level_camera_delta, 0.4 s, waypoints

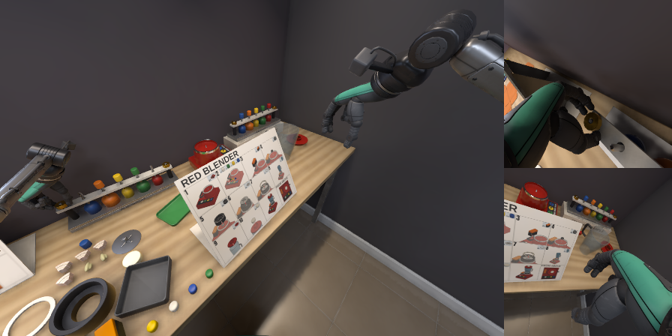R 218 204 387, -1 100 -1, -26 1 97, 63, tips 15 7 125, 24 85 125, 6 85 125, -10 40 66, -22 39 59. L -665 460 373, 0 100 0, 97 0 26, 36, tips 15 -21 124, 24 -72 125, 6 -72 125, -10 -40 66, -21 -39 60. Base. Head 0 36. Camera 571, 0 63 78, 100 0 0

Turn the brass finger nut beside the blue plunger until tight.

R500500500500500500501t500500500i500500500m500500500r500500500l500500500 L500500500500500500490t500495500i500505500m500505500r500500499l499500499 B500500500 E499499
